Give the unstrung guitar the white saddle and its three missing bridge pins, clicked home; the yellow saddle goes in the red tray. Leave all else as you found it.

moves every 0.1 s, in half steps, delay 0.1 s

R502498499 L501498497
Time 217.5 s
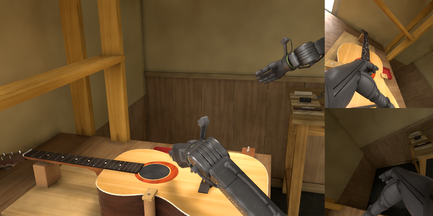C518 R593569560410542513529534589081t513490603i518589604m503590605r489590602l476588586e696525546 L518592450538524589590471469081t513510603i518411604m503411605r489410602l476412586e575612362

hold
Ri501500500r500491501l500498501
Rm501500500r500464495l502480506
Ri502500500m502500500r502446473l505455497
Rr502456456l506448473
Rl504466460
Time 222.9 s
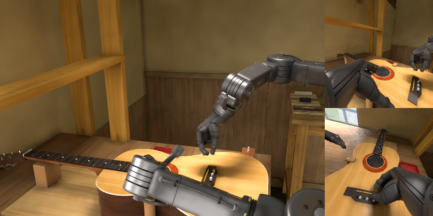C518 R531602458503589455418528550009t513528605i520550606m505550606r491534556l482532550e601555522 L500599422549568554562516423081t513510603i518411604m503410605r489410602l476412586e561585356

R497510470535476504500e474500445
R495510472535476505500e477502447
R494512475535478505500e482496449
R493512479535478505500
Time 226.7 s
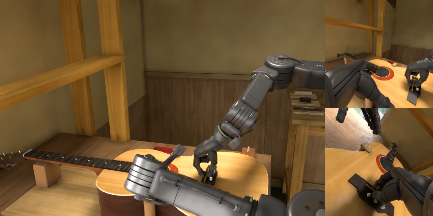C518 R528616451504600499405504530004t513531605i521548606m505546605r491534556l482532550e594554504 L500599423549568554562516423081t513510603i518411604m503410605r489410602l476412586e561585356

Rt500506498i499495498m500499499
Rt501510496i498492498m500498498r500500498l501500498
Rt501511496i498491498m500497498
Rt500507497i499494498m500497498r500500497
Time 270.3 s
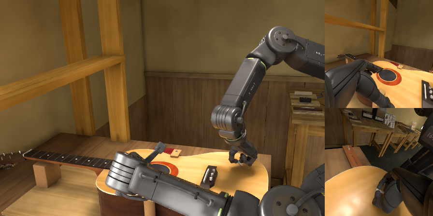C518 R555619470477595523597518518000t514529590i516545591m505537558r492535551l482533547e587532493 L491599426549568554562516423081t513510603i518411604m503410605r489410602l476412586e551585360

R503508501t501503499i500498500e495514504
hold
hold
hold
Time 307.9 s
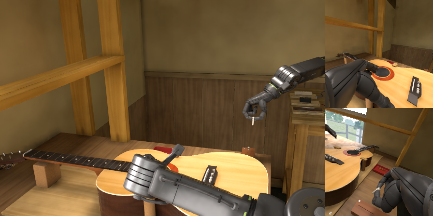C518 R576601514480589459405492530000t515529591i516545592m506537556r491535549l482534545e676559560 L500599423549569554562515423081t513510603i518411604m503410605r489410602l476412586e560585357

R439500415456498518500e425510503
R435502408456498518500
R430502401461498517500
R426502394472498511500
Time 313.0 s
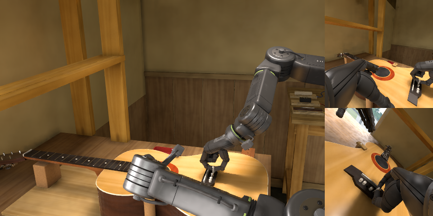C518 R534616456493600502405492530000t515530591i516545591m506537554r491536549l482535544e596549510 L500599423549568554562516423081t513510603i518411604m503410605r489410602l476412586e561585356

R503508501
R503508501
hold
hold
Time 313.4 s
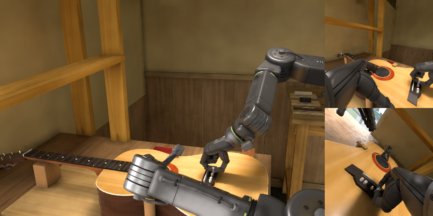C518 R534617456492600502405492530000t515530591i516545591m506537553r491536547l481535543e596549510 L500599423549568554562516423081t513510603i518411604m503410605r489410602l476412586e561585356

R503500501
R503496501
R503494501
R503494501
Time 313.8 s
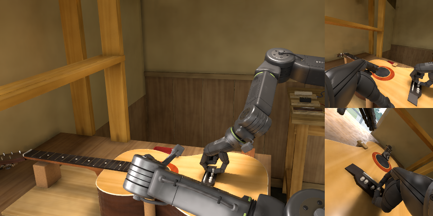C518 R534618456493600502405492530000t515530591i516545591m506537553r491536547l481535543e596550510 L500599423549568554562516423081t513510603i518411604m503410605r489410602l476412586e561585356

hold
hold
hold
hold
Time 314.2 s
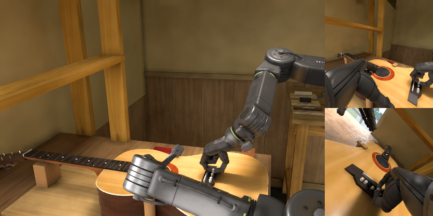C518 R533617456493600502405492530000t515530591i516545592m506537553r491536547l481535543e596549510 L499599423549568554562516423081t513510603i518411604m503410605r489410602l476412586e561585356

hold
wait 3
Rt501504498i501496498
Rt500501500i500499500
Rt500499500i500501500
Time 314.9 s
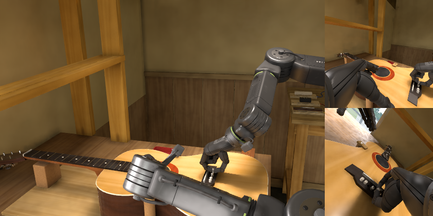C518 R533617456493600502405492530000t515529591i516545592m506537553r491536547l481535543e596549510 L500599423549568554562516423081t513510603i518411604m503410605r489410602l476412586e561585356

Rt500498500i500501500
Rt500498499i500502499
Rt500497499i500502499
Rt500497500i499503499
Rt500499500i499504500m500499503r500499502l500499502
Rt500501500m500500505r500499504l501498503
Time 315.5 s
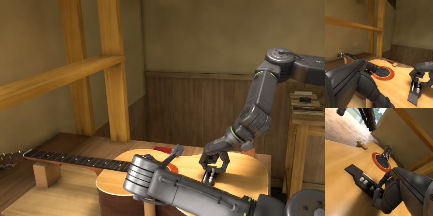C518 R533617456493600502405492530005t515526591i516548591m506537553r491536547l481535543e596549510 L500599423549568554562516423081t513510603i518411604m503410605r489410602l476412586e561585356

Rm500499506l501498505
R504494501i500501500m500500505r500500503l500500503
R504486501m500500504r500500503l500500503
R506478500m500500502r500500502
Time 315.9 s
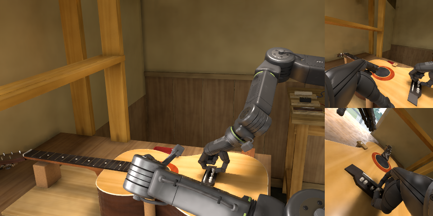C518 R534617456493600502405492530005t515526591i515552592m506536559r491535552l482533547e596549510 L500599423549568554562516423081t513510603i518411604m503410605r489410602l476412586e561585356

R514476498499500498500m500500502l501499502
R518480496499500496500r500500501
R520488496
R516494497
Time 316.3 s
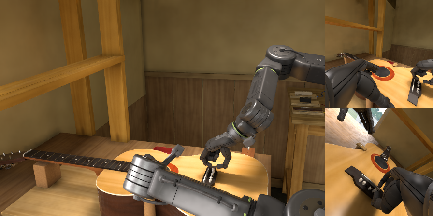C518 R535614455493600502405493530005t515527591i515552592m506536562r491535554l482533549e596547511 L500599423549568554562516423081t513510603i518411604m503410605r489410602l476412586e561585356

R512498498499500498500r500499501
hold
hold
Rr500499501
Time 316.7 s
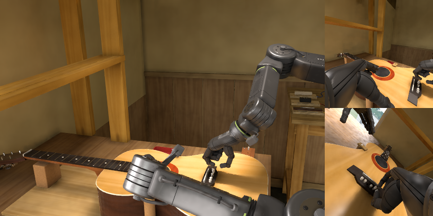C518 R537613455495600502405494530005t515527591i515552592m506536562r491534555l482532550e596546511 L500599423549568554562516423081t513510603i518411604m503410605r489410602l476412586e561585356

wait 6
R503502501
R502504499
R502506499
R503508501
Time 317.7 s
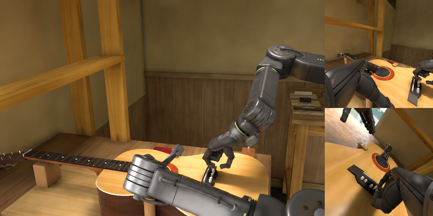C518 R537614455495600502405495530005t515527591i515552592m506536562r492533556l482532550e596547511 L500599423549568554562516423081t513510603i518411604m503410605r489410602l476412586e561585356

R503508501
R503508501
R503508501
R503510501
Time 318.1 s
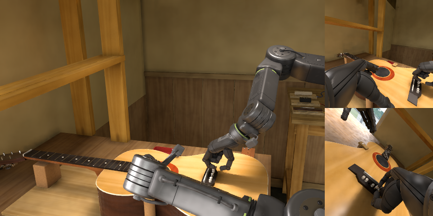C518 R537615455495600502405495531005t515527591i515551591m506536562r492533556l482532550e596548511 L500599423549568554562516423081t513510603i518411604m503410605r489410602l476412586e561585356

R503512501
R503514501i499502502
R503518501
R503520501
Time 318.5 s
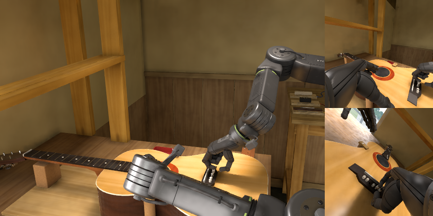C518 R536616455494600502405494531004t515527591i515550589m506536562r492534556l482532550e596548510 L500598423549568554562516423081t513510603i518411604m503410605r489410602l476412586e560585356

Ri499503504
hold
Ri499504504
hold
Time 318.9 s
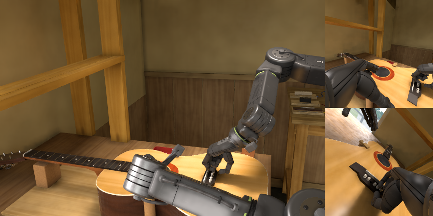C518 R536618455494600502405494530004t515527591i515551590m506536562r492533556l482532550e596549510 L500599423549568554562516423081t513510603i518411604m503410605r489410602l476412586e560585356

Ri499504505
Ri499505505
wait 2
R503494503t499499500i498506505
R504478505496500499500i498507505
R511460520483498506500
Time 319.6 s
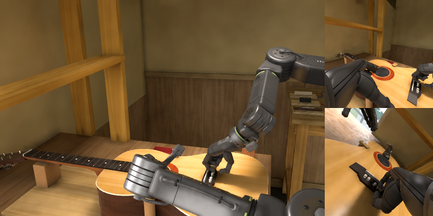C518 R537617455494600502405494530005t515527591i515551592m506536562r492533556l482532550e596549510 L500599423549568554562516423081t513510603i518411604m503410605r489410602l476412586e560585357

R520450538470498512500i499503500
R535450562461498515500i501497497
R544458578457498516500i501496496
R548472592457498516500
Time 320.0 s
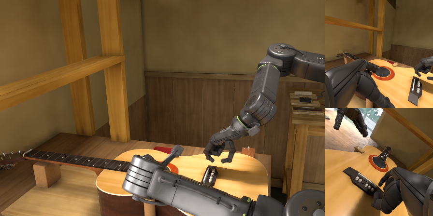C518 R539610460489599487405493530008t514526591i514556595m506536562r492533556l482532550e602547522 L499599423549568554562515423081t513510603i518411604m503410605r489410602l476412586e560585356

R550480597457498516500
R553488601457496516500
R556492604454496515500
R561494611454496515500e654540587
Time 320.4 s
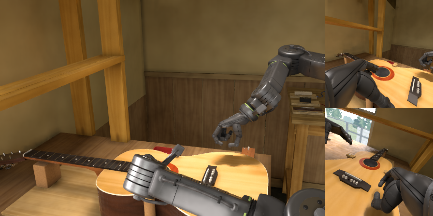C518 R547606475480590462405492531007t514526591i515554592m506536562r492533556l482532550e621552545 L500599423549568554562516423081t513510603i518411604m503410605r489410602l476412586e561585356

R563496616457498516500e661532570
R564500620459498515500
R563504618461498515500
R558506608471498509500
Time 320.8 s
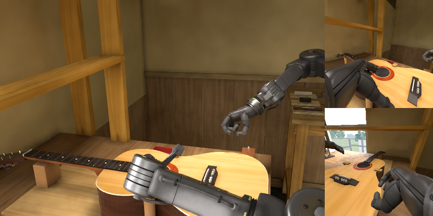C518 R557605494473575440405491531007t514526591i515554592m506536562r492533556l482532550e649559559 L500598423549568554562516423081t513510603i518411604m503410605r489410602l476412586e561585356

R552508597
R548508590498500501500e563456499
R548514596515502495500e566480498
R551522601529502491500e570512496
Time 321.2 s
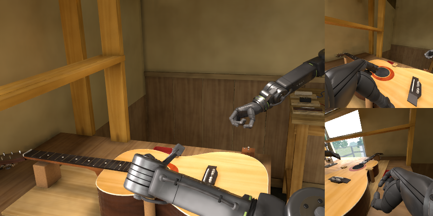C518 R567606512471566431406491532007t514526591i515554592m506536562r492533556l482532550e668556561 L500598423549569554562515423081t513510603i518411604m503410605r489410602l476412586e560585356

R555536600537502486500e568532497
R555550592543500482500e553532496
R547564580544500482500e532526496 Le497502505
R536572566544502482500
